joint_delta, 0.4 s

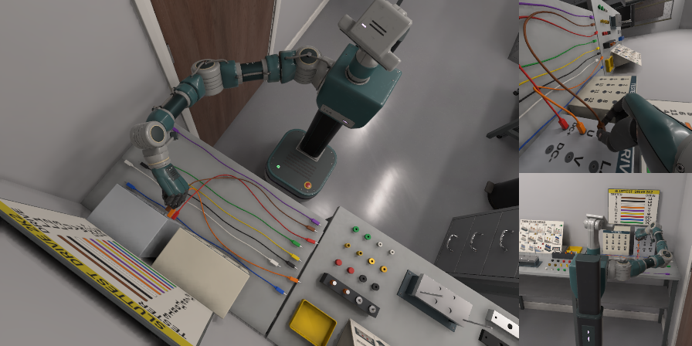R joints 83 51 -58 67 110 -70 -98, 698 -266 178, 68 6 -73, -9 100 0, 1, tips 16 36 124, 16 58 125, 7 45 63, -10 43 56, -22 42 50. Torso joints 598. Base. Camera 704 -1 1003, -28 -11 -95, -55 84 6

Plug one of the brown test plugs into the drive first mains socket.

R505485500474497494490499t500512496i502488496m500500500r500500500l500500500 B500500500
